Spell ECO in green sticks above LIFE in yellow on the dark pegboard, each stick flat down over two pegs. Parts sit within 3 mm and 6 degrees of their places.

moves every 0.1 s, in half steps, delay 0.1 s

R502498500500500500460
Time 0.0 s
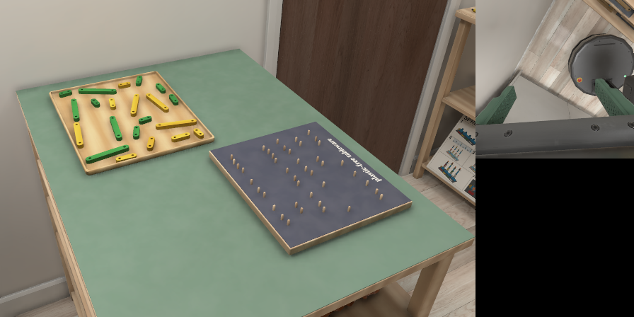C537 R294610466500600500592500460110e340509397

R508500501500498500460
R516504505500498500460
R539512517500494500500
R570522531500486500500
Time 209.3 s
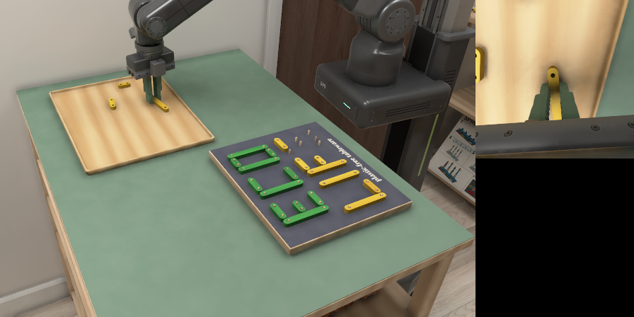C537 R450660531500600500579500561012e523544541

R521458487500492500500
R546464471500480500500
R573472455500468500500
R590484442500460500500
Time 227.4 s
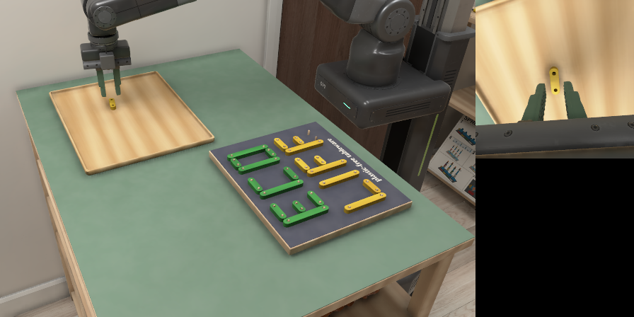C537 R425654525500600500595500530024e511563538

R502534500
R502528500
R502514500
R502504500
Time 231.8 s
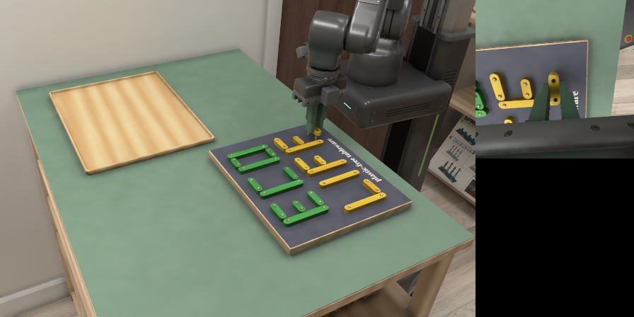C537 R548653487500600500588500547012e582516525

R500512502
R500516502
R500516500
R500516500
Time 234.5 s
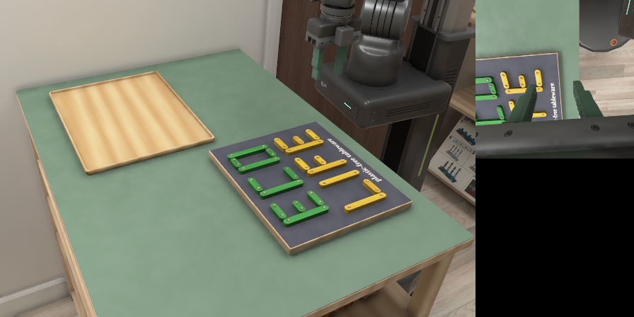C537 R553624501500600499588501547049e595506557

hold
hold
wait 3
R498500502
hold
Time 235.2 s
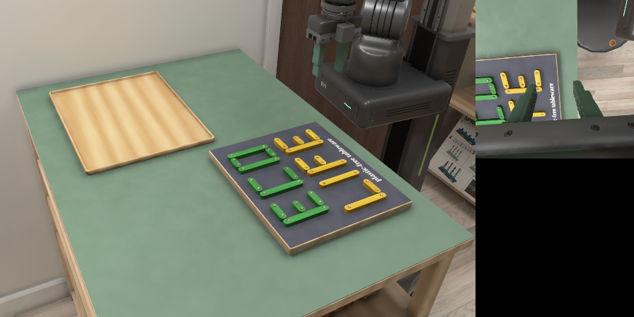C537 R553623501500600500588500547049e596506558

hold
hold
hold
hold
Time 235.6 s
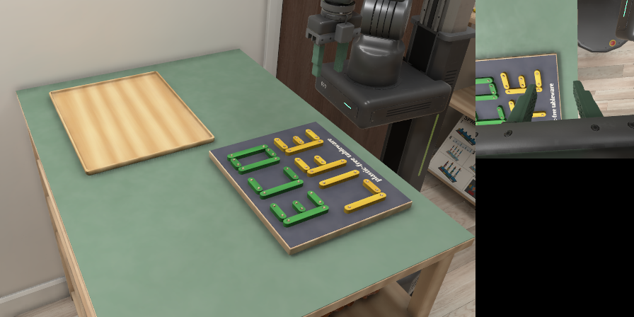C537 R553623501500600500588500547049e596506558

hold
hold
hold
hold
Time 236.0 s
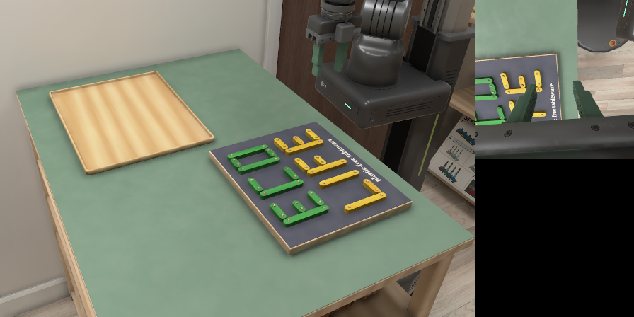C537 R553623501500600500588500547049e596506558

done
